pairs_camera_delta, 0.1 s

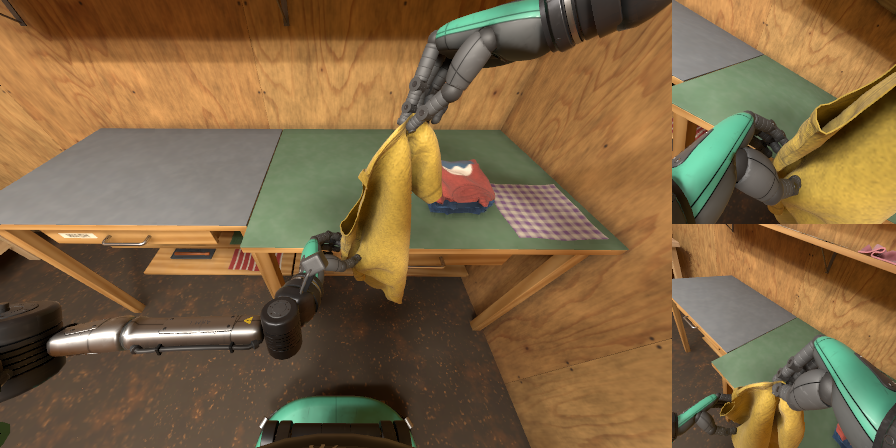R 100 -137 292, -41 64 65, -39 -77 51, 0, tips 17 41 124, 21 53 127, 3 47 125, -12 47 122, -28 49 109. L 26 54 483, 76 -5 64, 53 62 -58, 40, tips 15 -19 124, 21 -74 126, 4 -74 125, -13 -74 122, -27 -77 109. Base. Head 0 40. Camera 1294, 0 -68 -74

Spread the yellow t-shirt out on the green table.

R: position x=+0 y=+0 z=+0 thumb thumb_x=+3 thumb_y=+31 thumb_z=-16 index index_x=-3 index_y=-22 index_z=-10 middle middle_x=+2 middle_y=-8 middle_z=-4 little little_x=+0 little_y=+0 little_z=+0 | L: position x=-1 y=-1 z=+0 grip=-5 thumb thumb_x=+0 thumb_y=-4 thumb_z=+0 index index_x=+0 index_y=+5 index_z=+0 middle middle_x=+0 middle_y=+4 middle_z=+0 ring ring_x=+0 ring_y=+5 ring_z=+0 little little_x=+0 little_y=+3 little_z=+0 | base forward=+0 left=+0 turn_left=+0.0
